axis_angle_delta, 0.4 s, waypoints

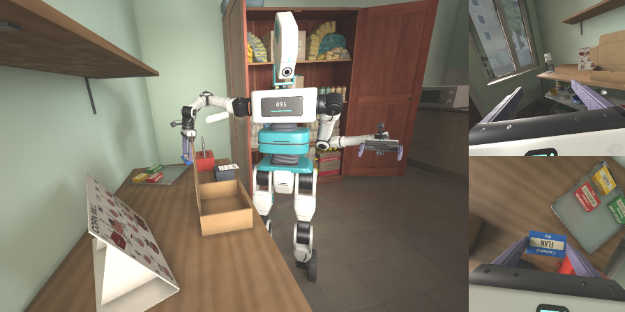R 217 -527 942, 1 -14 -99, -66 -74 10, 99. L 216 423 992, 95 -29 -7, -29 -96 -3, 128. Base. Camera 1228 133 1296, -90 -33 -30, -33 94 -6

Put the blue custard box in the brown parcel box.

right position: 5.8 13.7 1.9; rotation: 0.19 0.05 0.98 24.0; gripper: 9.6
left position: 0.0 0.0 0.0
base: 0.0 0.0 0.0
